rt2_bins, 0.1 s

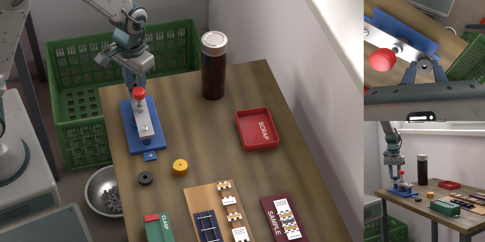R 444 66 84, 0 -1 -100, -38 92 0, 34. Base. Camera 102 -978 1180, 27 60 -75, 90 -43 -2

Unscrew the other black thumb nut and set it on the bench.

0 128 128 128 128 128 170 255 128 128 128
